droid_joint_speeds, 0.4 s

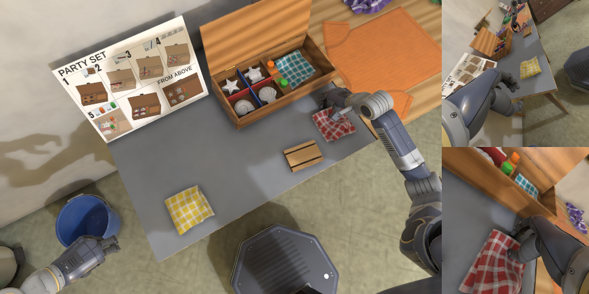R joints 68 49 -65 91 40 -75 10, 527 -376 17, -5 0 -100, 99 -9 -5, 32, tips 15 23 125, 24 71 125, 6 70 125, -10 40 66, -21 39 59. L joints 79 79 -61 61 112 -108 -81, 416 464 174, 5 -13 -99, -30 94 -13, 29, tips 14 -25 124, 24 -69 125, 7 -69 125, -10 -40 66, -21 -39 59. Torso joints 483. Base. Camera 303 173 946, 29 -14 -95, -47 -88 -1

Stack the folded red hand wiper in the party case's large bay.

[0.04, -0.05, -0.01, 0.04, -0.03, 0.04, -0.01, 0.70, -0.001, 0.006, -0.001, 0.000, 0.000, 0.000, 0.000, -0.004, -0.001, 0.000, 0.000, 0.000, 0.000, 0.000, 0.000, 0.00, 0.00, 0.00, 0.00, 0.00, 0.00, 0.00, 0.70, 0.000, 0.000, 0.000, 0.000, 0.000, 0.000, 0.000, 0.000, 0.000, 0.000, 0.000, 0.000, 0.000, 0.000, 0.000, 0.000, 0.000, 0.000, 0.000]
